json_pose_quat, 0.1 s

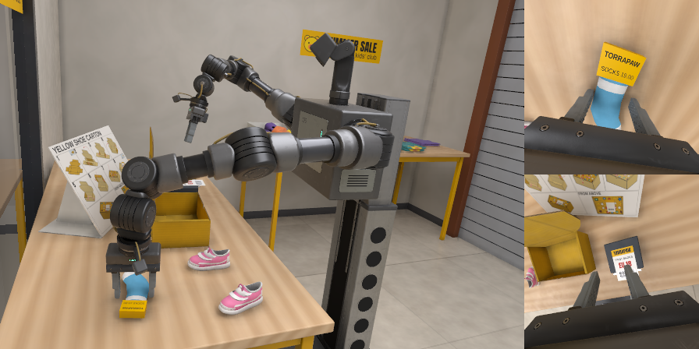R 488 -309 248, 26 17 -95, 0 -98 -17, 44. L 683 336 19, -2 -16 -99, 99 -10 0, 64. Base. Camera 696 1188 550, -31 -91 -27, -95 30 9
{"right": {"position": [0.488, -0.309, 0.248], "rotation": [0.087, -0.988, 0.012, -0.130], "gripper": 0.044}, "left": {"position": [0.683, 0.336, 0.019], "rotation": [0.053, 0.740, 0.667, -0.061], "gripper": 0.064}, "base": [0.000, 0.000, 0.000]}

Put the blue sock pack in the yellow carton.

{"right": {"position": [0.487, -0.309, 0.249]}, "left": {"position": [0.684, 0.336, 0.056], "rotation": [0.053, 0.740, 0.668, -0.060], "gripper": 0.054}}
